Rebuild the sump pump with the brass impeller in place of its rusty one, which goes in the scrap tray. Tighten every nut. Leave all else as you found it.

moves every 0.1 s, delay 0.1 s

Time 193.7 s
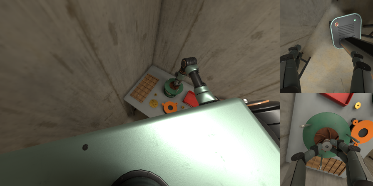C564 R580673357499600500489500401017t500482645i512516646m488516646e591616278 L432704224500600500600500494126t500575646i512426647m488426647e440597162

hold
hold
R500499499500503500500t500514494i500489496m500491496
R500499499500507500500t500506498i500495499m500496499
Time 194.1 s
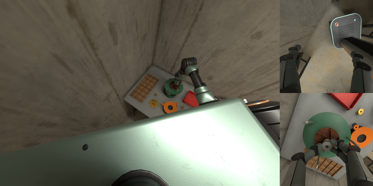C564 R580673357499600500498500400017t500482645i512516646m488516646e591616278 L432704224500600500600500494126t500575646i512426647m488426647e440597162

R500499499500518500500t500499500i500501500m500501500
R500499499500530500500t500498500i500502500m500502500
R500499499500544500500t500497500i500503500m500503500
R500499499500553500500t500497500i500504500m500504500
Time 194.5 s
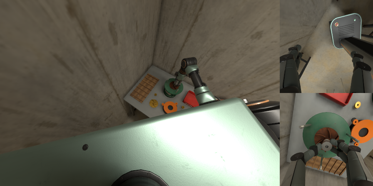C564 R580673357499600500474500403020t500480646i512518647m488518646e591616278 L432704224500600500600500494126t500575646i512426647m488426647e440597162

R500499499500560500500t500495500i500506500m500505500
R501499499500561500500t500495500
R501499499500560500500t500498500i500503500m500503500
R500499498500561500500
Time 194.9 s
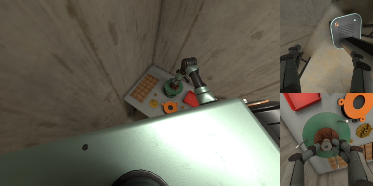C564 R581673357500600501414500450030t500475646i512523647m488522646e591616278 L432704224500600500600500494126t500575646i512426647m488426647e440597162

R499499498500560500500
R499499498500561500500
R499499499500561500500
R499499499500560500500
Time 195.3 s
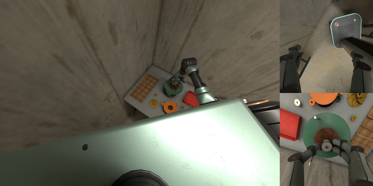C564 R581673356500600500409500542032t500475646i512524647m488523646e591616277 L432704224500600500600500494126t500575646i512426647m488426647e440597162

R499499499500560500500
R499499499500561500500
R499499499500561500500
R499499499500561500500
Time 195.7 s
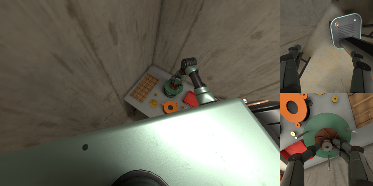C564 R580673356500600500471500596032t500475646i512524647m488524646e591616278 L432704224500600500600500494126t500575646i512426647m488426647e440597162

R499499499500561500500
R499499500500561500500
R499499500500561500500
R499499500500560500500
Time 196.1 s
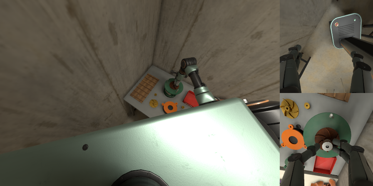C564 R580673356500600499554500584032t500475646i512524647m488524646e591616278 L432704224500600500600500494126t500575646i512426647m488426647e440597162

R499499500500560500500
R499499500500561500500
R499499500500560500500
R500499500500561500500
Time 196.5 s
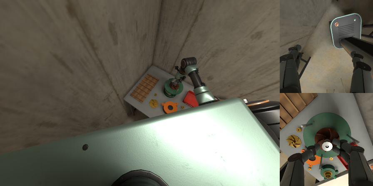C564 R580673356500600499599501516032t500475646i512524647m488524646e591616278 L432704224500600500600500494126t500575646i512426647m488426647e440597162

R500499500500560499500
R500499500500561499500
R500500500500560500500
R500499500500552500500
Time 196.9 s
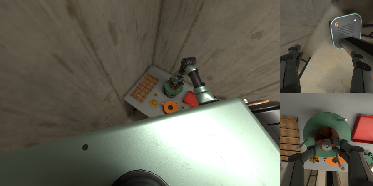C564 R580673357500600500577500437032t500475646i512524647m488524646e591616278 L432704224500600500600500494126t500575646i512426647m488426647e440597162

R501499499500543500500
R500499500500527500500
hold
hold
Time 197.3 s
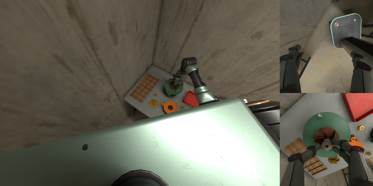C564 R580673357499600500536500407032t500475646i512524647m488524646e591616278 L432704224500600500600500494126t500575646i512426647m488426647e440597162

hold
Rt500505500i500495500m500495500
R500499499501498500500
R500499499501495500500t500505500i500495500
R500499499500491500500t500505500i500495500m500495500
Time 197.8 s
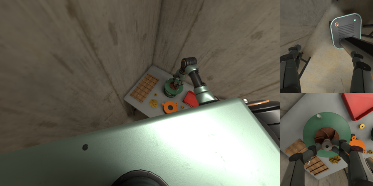C564 R580673357499600500537500407025t500478646i512521647m488521646e591616278 L432704224500600500600500494126t500575646i512426647m488426647e440597162

R499499499500481500500t500505500i500498500m500495500
R499499499500469500500t500501500m500498500
R499499499500456500500t500506498i500494498m500497499
R499499499500447500500t500512495i500489496m500493497
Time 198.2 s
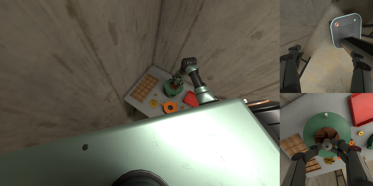C564 R580673357499600500560501420020t500481646i512519647m488517647e591616278 L432704224500600500600500494126t500575646i512426647m488426647e440597162

R499499499500441500500
R499499499500440500500t500513495i500489496m500491497
R500499499500440500500i500489496
R500498499501440500500t500513495i500488496m500491497
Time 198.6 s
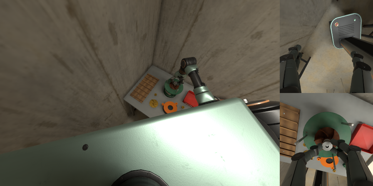C564 R580673356500600499600500495017t500483645i512518646m488516646e590616278 L432704224500600500600500494126t500575646i512426647m488426647e440597162

R500498499501438500500t500514494m500490496
R500499499500440500500i500487496
R500499499500440500500t500515494m500489496
R499498499500439500500t500516493
